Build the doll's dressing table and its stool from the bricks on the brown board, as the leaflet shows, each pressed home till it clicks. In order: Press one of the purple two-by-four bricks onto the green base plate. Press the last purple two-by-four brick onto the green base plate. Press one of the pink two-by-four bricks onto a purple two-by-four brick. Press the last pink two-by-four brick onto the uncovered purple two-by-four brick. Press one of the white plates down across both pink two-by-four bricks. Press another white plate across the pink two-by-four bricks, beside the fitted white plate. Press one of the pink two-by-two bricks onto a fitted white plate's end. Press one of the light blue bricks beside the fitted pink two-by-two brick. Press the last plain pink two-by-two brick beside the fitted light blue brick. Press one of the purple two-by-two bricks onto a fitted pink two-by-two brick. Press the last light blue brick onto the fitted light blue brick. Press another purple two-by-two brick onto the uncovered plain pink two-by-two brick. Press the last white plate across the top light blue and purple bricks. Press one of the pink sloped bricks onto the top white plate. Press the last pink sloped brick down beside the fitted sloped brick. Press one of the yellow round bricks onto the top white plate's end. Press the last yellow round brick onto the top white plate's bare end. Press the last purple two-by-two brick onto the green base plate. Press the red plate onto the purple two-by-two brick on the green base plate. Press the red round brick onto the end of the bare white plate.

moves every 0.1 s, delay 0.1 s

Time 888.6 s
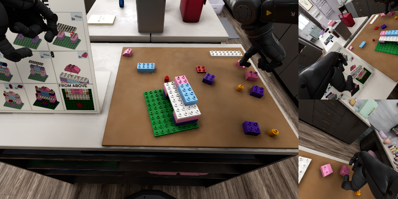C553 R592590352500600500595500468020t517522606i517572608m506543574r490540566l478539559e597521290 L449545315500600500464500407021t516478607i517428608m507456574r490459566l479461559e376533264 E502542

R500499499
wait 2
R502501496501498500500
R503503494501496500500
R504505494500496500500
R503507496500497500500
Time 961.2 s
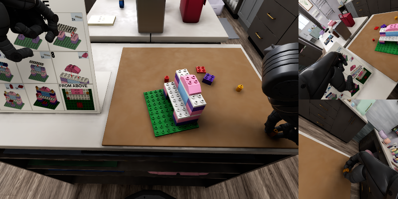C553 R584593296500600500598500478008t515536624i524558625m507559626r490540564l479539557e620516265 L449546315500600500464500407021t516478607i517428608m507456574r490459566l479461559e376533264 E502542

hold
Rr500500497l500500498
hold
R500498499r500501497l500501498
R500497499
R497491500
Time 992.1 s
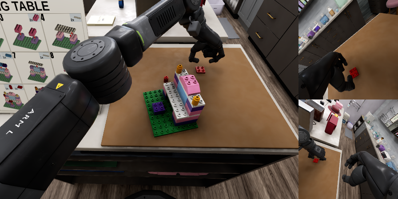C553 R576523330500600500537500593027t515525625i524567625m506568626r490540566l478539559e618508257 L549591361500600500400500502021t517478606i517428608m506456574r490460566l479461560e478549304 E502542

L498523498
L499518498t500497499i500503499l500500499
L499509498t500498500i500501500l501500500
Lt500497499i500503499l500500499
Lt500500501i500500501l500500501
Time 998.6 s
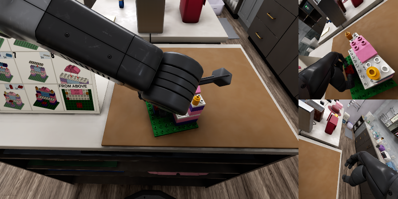C553 R576523330500600500537500593027t515525625i524567625m506568626r490540566l478539559e618509258 L507591315501600498525498403016t518475607i518433608m506455563r490457556l478458551e441511298 E502542

L499510499t502483493
L498512499
L498511498
hold
L499508499
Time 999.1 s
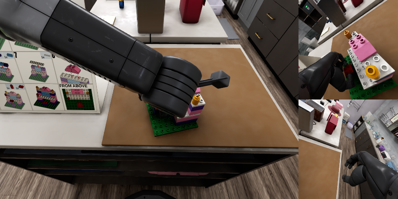C553 R576523330500600500537500593027t515525625i524567625m506568626r490540566l478539559e618509258 L507594315502600498525498403014t519474606i517434607m506455563r490457556l478458551e441512299 E502542

Lt500484495
hold
L499503499t500492498i501508498
L499502499500500500500t501500500i500501500
L499501500t500501500i500499500
L499500500t500502500
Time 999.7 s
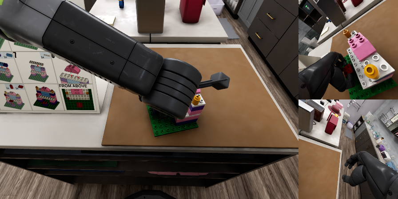C553 R576523330500600500537500593027t515525625i524567625m506568626r490540566l478539559e618509258 L507594315502600499525498403015t519474606i517433606m506455563r490457556l478458551e442512299 E502542

Lt500503500i500499500
Lt500503500i500499500
L499494498
L499485498e497491494
L499482499t498496501i500503502m500501512r500503510l501503509e496489493
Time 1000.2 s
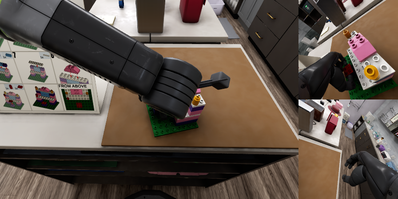C553 R576523330500600500537500593027t515525625i524567625m506568626r490540566l478539559e618509257 L507593314502600498525498403020t519478606i517431606m506455563r490457556l478458551e441512298 E502542

L499487499
L499495499501501500500i500504501
L499499499501501501500t500496500i500505500
L499500499501501501500i501505500
Lt501497500i501505500
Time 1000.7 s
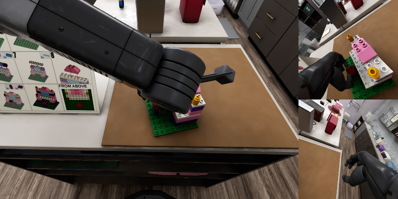C553 R576523330500600500537500593027t515525625i524567625m506568626r490540566l478539559e618509257 L507589314501600499524499403012t517473607i518436608m506456574r490460566l479461560e441509297 E502542

Lt501497500i501505500
Lt500497500i500505500
L499501499t500497500i500505500
L499502499t500496500i501505500
L499506499t500496500i501505500
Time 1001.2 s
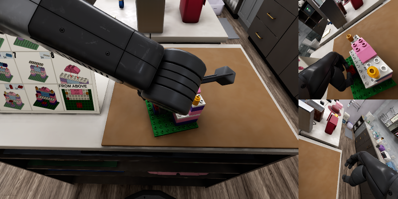C553 R576523330500600500537500593027t515525625i524567625m506568626r490540566l478539559e618509257 L507589314501600500524500403003t518468607i518443608m506456574r490460566l479461560e441509297 E502542

L499510499t500496500i501505500
L499513498t500496500i500503500
L499516498
L498517498t500498502
hold
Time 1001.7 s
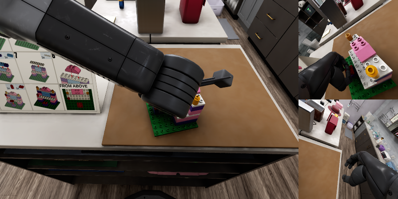C553 R576523331500600500537500593027t515525625i524567625m506568626r490540566l478539559e618509258 L508591316502600501524501403000t517462604i520451604m506456575r490460566l479461560e441510298 E502542

hold
hold
L497507498t500498503
L497500498498500502500
L497499499t501500501i500499502m500500499
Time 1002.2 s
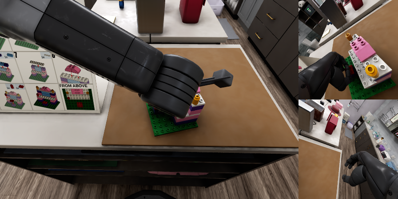C553 R576523330500600500537500593027t515525625i524567625m506568626r490540566l478539559e618509258 L508590315502600501523500403000t517461605i520450605m506456575r490460566l479461560e441510298 E502542

Lt501492495i501507496m500500497r500500498l500500498
L498501499500498501500t502486492i502512493r500500497
L498500498500496500500t501489494i501510495m500500497l501500497
L499500497500495500500t502491496i501508496m500500497r500500497l501499497
L498501498500495500500t502492496m500500497r500500497
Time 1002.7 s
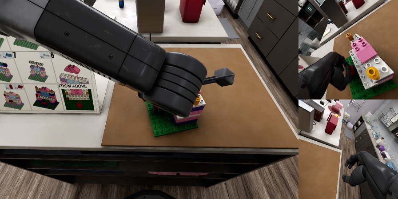C553 R576523330500600500537500593027t515525625i524567625m506568626r490540566l478539559e618508258 L507590314501600500526500404000t517460605i520450606m506456571r490460563l479461557e442510297 E502542

Li501507496m500500497r500500497l500500498
Lt501492497i501506497m500500497r500500497l500500498
Lt501493497m500500497l500500498
Lt501495498i500504498m500500497r500499497l500499498
Lt501494497i499505497m500500497l500499498
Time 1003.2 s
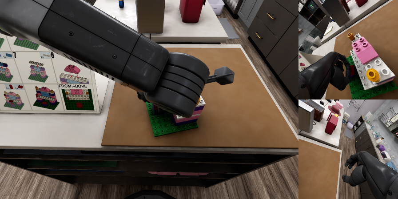C553 R576523330500600500537500593027t515525625i524567625m506568626r490540566l478539559e618509258 L507590314500600500530500405000t517460606i521451607m507456566r490460559l479460553e443510297 E502542

Lm500500497l500499498
Lm500499498r499499499
L499501498500497500500l500499499
L499501498500492500500r499499499e510498499
L499501497500488500500r500498499
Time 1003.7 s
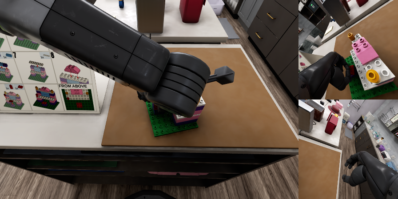C553 R576523330500600500537500593027t515525625i524567625m506568626r490540566l478539559e618509258 L507590314500600501532500405000t517460606i519450607m507455563r490459557l478459551e443510297 E502542

L499501497500488500500
L499501497500491500500
hold
hold
hold
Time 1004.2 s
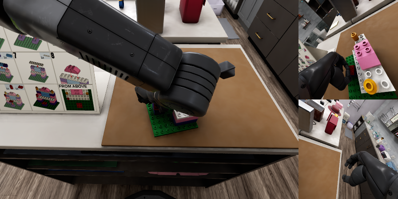C553 R576523330500600500537500593027t515525625i524567625m506568626r490540566l478539559e618509258 L507590314500600501545501411000t517460606i519450607m507455563r490457556l478458551e447509297 E502542

L499501498499495500500
L500501498499491500500
L500501498500489500500
L500501498500491500500
hold
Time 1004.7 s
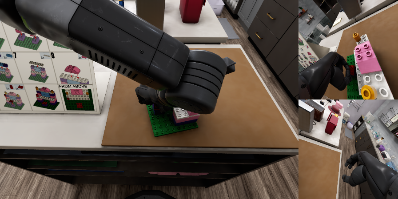C553 R576523330500600500537500593027t515525625i524567625m506568626r490540566l478539559e618509258 L507590314500600500554500416000t517460606i520450607m507455563r490457556l478458551e449509297 E502542

hold
L499501498
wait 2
L500501498500495500500
L501501498500490500500
L501501497500487500500
L501501497500489500500
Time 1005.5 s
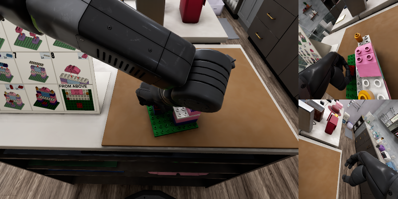C553 R576523330500600500537500593027t515525625i524567625m506568626r490540566l478539559e618509258 L507590314500600500561500421000t517460605i520450607m507455563r490457556l478458551e452510297 E502542

hold
hold
hold
L499498499
L498495499
L498494500
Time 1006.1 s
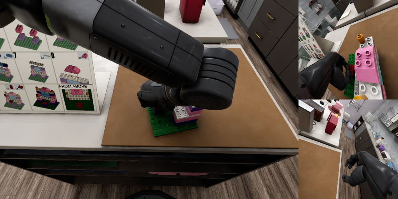C553 R576523330500600500537500593027t515525625i524567625m506568626r490540566l478539559e618509258 L508590313500600500569500427000t517460606i520450607m507455563r490457556l478458551e454510297 E502542

L498495500500501499500
L498498499
hold
hold
hold
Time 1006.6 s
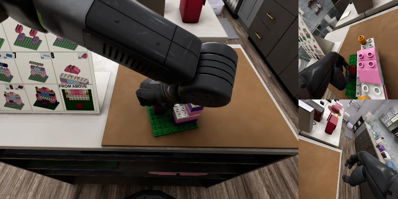C553 R576523330500600500537500593027t515525625i524567625m506568626r490540566l478539559e618509258 L507589313501600500568500427000t517460606i519450607m507455563r490457556l478458551e452509297 E502542

L499498499t502495498i501504498m500500501r500500501l500500501
L499496499t501498499i500499499m500499503r500501502
L499490499500501500500t501502500i499494501m500503508r500501505l500501504e498493495
L499484500500503500500i499494501m500501508r500502505l501502505
L500483501500512500500t501508501i499491501m500500505r500501504
L500486501500522500500t500512501i498488500m500499503
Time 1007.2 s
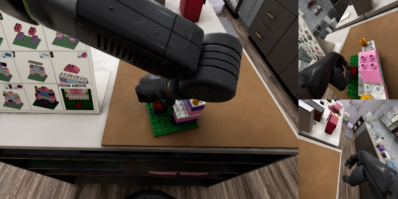C553 R576522330500600500537500593027t515525625i524567625m506568626r490540566l478539559e618508257 L507585313500600500566500425000t518462606i519444608m507457571r490459561l478460555e452507295 E502542

L500492501500528500500t499515501i498484500m500500502r500500502l500500502
L500494501501529500500t499515501i498483500r500500502
L501496501500525500500t498512502m500500502r500500502l500500502
L500497501500519500500t498506500i499495500r500500502
L500498500500511500500
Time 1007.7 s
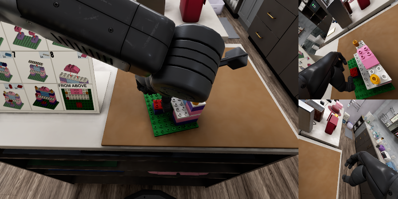C553 R576522330500600500537500593027t515525625i524567625m506568626r490540566l478539559e618508257 L508581314500600500530500404027t516482608i516423608m507456574r490459564l478460558e442506295 E502542

Ll501500501
Lt501501499r500501501
Ll500501501
hold
Lt500501501i500499502
Lt501504508i500493510m499500511
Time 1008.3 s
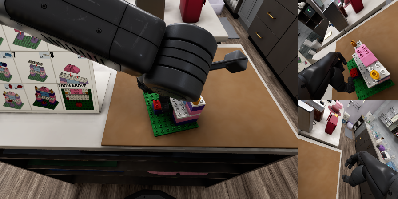C553 R576522330500600500537500593027t515525625i524567625m506568626r490540566l478539559e618508257 L508581314500600500523500403029t516483607i516423608m507456574r490460566l478461560e439507295 E502542

Lt502513515i502482516m498488533
Lt498523515i505476513m499459547l501500500
Lt499523509i507481506m500445539
Li506493501m502451517
Lt499506499i504497499m501472502
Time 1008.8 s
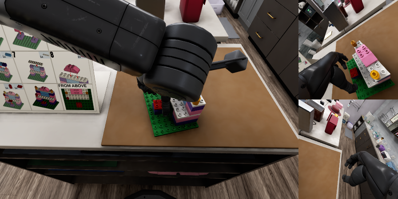C553 R576522330500600500537500593027t515525625i524567625m506568626r490540566l478539559e618508257 L508581314500600500523500403080t516505624i520397625m505422623r490460566l479461560e439507295 E502542

Lt499503499
hold
Li500499500
hold
hold
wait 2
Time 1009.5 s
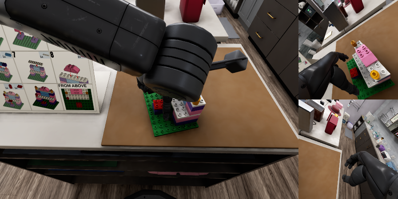C553 R576522330500600500537500593027t515525625i524567625m506568626r490540566l478539559e618508257 L508581314500600500523500403096t515512623i524394624m506394625r490460566l479461560e439507295 E502542

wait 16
L499499500t500491501i500508501m500505500
Lt500485501i500514501m500510500
Lt500484501i500515501m500513500
Lt500486500i500513500m500513500
Lt500486500i500512500m500513500
Lt500486500i500512500m500512500
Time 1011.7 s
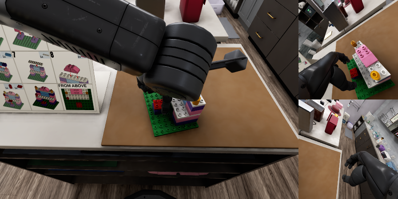C553 R576522330500600500537500593027t515525625i524567625m506568626r490540566l478539559e618508257 L508581314500600500523500403067t515493624i524413625m506409625r490460566l479461560e439507295 E502542

Lt500494500i500510500m500512500
Lt500497500i500505500m500506500
Lt500498500i500503500m500505500
L499500499m500504500
Lt500499500i500502500m500501500
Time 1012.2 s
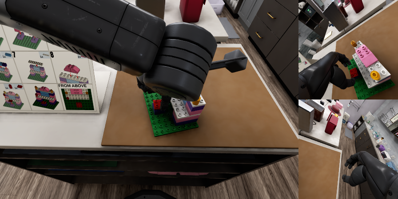C553 R576522330500600500537500593027t515525625i524567625m506568626r490540566l478539559e618508257 L508581314500600500523500403045t515483624i524424625m506423625r490460566l479461560e439507295 E502542

L499502499t500494499i500505499m500503499r500500498l500500498e501498499
L499503499t500499500i500501500m501500500r500500501l500500499
L499504499t500494500i500502500m500503500r500500499
L499504499t500502501i500497501m500500501r500500501l500500501
L499505500i500498500
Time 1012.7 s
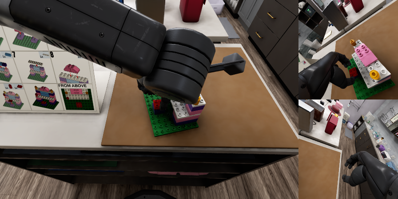C553 R576522330500600500537500593027t515525625i524567625m506568626r490540566l478539559e618508257 L508583314500600500523500403037t515479624i524427625m506426625r490460565l479461559e440507295 E502542

L499506500
L499507499t500501500
L499507499
L499506499
L499505499
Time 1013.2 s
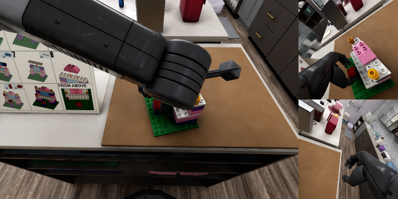C553 R576522330500600500537500593027t515525625i524567625m506568626r490540566l478539559e618508257 L508586314500600500523500403041t515481625i524425625m506425625r490460566l479461559e440508296 E502542

L499504499
L499503499
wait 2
Lt500498500i500502500m500502500
Lt500495499
Lt500497500m500502500
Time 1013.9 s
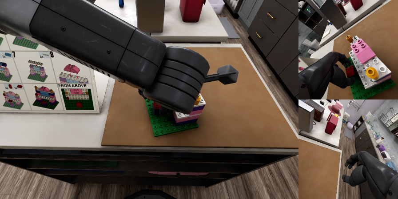C553 R576522330500600500537500593027t515525625i524567625m506568626r490540566l478539559e618508257 L508588314500600500523500403040t515481625i524425625m506426625r490460566l479461559e441509297 E502542

L499500499t500495500i500504500m500505500
Li500504500m500505500
Lt500496500i500504500m500505500
Lt500501500i500504500m500501500
Li500504501
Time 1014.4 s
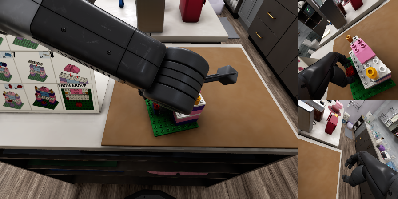C553 R576522330500600500537500593027t515525625i524567625m506568626r490540566l478539559e618508257 L508588314500600500523500403030t515476625i524431625m506431626r490460566l479461559e441510297 E502542

Li500505500m500500499
Lt500496499i500501499m500502499
Lt500490498i499503498m500505498r500500498l500500499
Lt501485497i499505498m500507498r500500497l501500497
Lt501485497i499507499m500507498
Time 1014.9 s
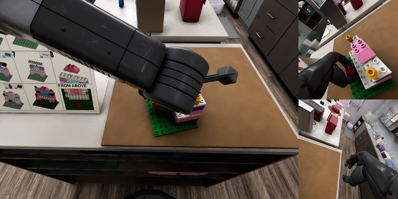C553 R576522330500600500537500593027t515525625i524567625m506568626r490540566l478539559e618508257 L508588314500600500523500403029t515476624i524433625m506431625r490460566l479461559e441510297 E502542

Lm500507498r500500497l501499497
Li499507498r500500497l501499497
hold
Lr500500497l500500498
hold
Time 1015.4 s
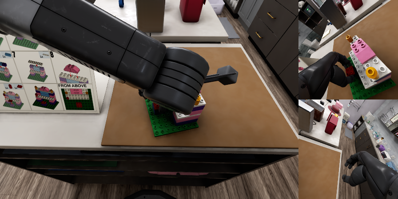C553 R576522330500600500537500593027t515525625i524567625m506568626r490540566l478539559e618508257 L508588314500600500523500403027t515475624i524433625m506432625r490460561l479460555e441510297 E502542

L499498499500499500500t501482495i499509498m500509497r500499497l500500498
L499498499500497500500t501481495m500510497l500499498
L499498499500495500500t501480495i499510498
L499499498500495500500t501480494r499499499l500499499
L499499498500496499500
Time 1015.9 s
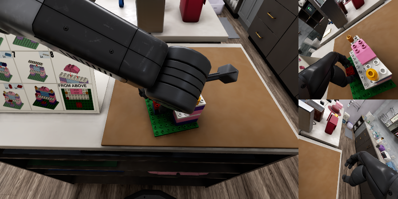C553 R576522330500600500537500593027t515525625i524567625m506568626r490540566l478539559e618508257 L508588314500600500526500404027t515474624i524433625m507432625r491459557l479459552e442509297 E502542

hold
L498500499t502480494m499511496r500499499l500499499
L499502499
hold
hold
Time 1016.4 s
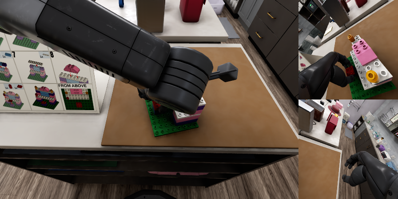C553 R576522330500600500537500593027t515525625i524567625m506568626r490540566l478539559e618508257 L508589314501600500530500405026t515474624i524433625m506432625r490458556l478458551e442510297 E502542

L499500499
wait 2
L499501499t503472490i498514495m499515494r500499500
L499502499t504468488i498516495m499517493
L499504499t504467487i498517494m499518492
L499505499m500518493
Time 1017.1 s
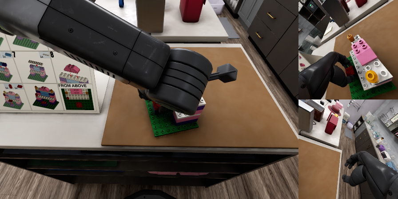C553 R576522330500600500537500593027t515525625i524567625m506568626r490540566l478539559e618508257 L508589314501600500530500405026t515474624i524434625m506433625r490457556l478458551e442510297 E502542

L499507499
L499508499
L499507499
hold
L499506499500500501500
hold
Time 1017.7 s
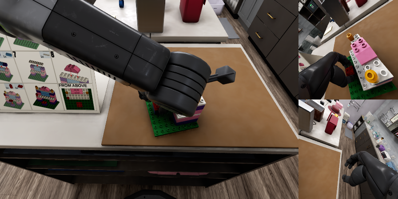C553 R576522330500600500537500593027t515525625i524567625m506568626r490540566l478539559e618509258 L508590315501600500530500405025t515474624i525434625m507433625r490457556l478458551e443511298 E502542

hold
L499503499t502482495i498508498m499509497
L499500499500500499500t501500500i500501500m500501500
L499499499t500501500i500499500m500499500
Lt500501500i500498500m500499500
L499499499t500501500i500498500m500498500
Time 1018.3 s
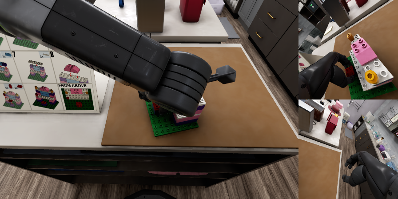C553 R576523330500600500537500593027t515525625i524567625m506568626r490540566l478539559e618508257 L508590314501600500530500405029t515476624i524433625m507432625r490457556l478458551e443510298 E502542

L499498499t500502500i500497500m500497500
L499496499t500505500i500495500m500494500r500501502l500501503
L499494499t500503500m500496500r500502506
L499490499r500501505l501502506
L499486499t500496500i499503500m499503500r500501508l501502507e498491494
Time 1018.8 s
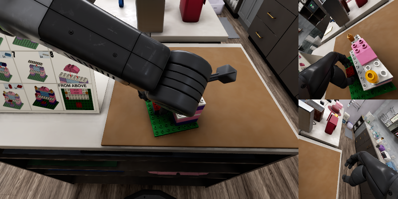C553 R576522330500600500537500593027t515525625i524567625m506568626r490540566l478539559e618508257 L508589314501600501530500405038t515480624i524428625m507426625r490458559l478459553e442510297 E502542

L499476501t500494500m499505500r500501505
L500467506500502500500i500504500
L505464521500507500500t501497500i500501500m500501500
L510468539500513500500t501487497i499506499m500505498r500500498l500500498
L514482553500517500500t500498500i500501500m500501500r499500500l500500499e493511507
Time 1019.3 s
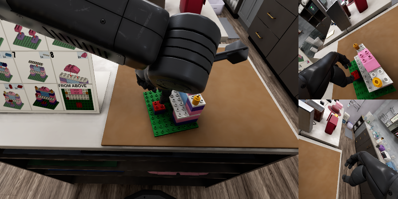C553 R576522330500600500537500593027t515525625i524567625m506568626r490540566l478539559e618508258 L508578317501600501527500404029t515475624i524431625m506431625r490460566l479461560e439506294 E502542

L514496559500519500500t501490498i499505499m500506499r500500499l500500499e498518512
L513515554500518500500t500506501i501498501m500499501r500500501l500500501
L511526544501515500500r500500501
L507531525501509500500
L503527511i500499500
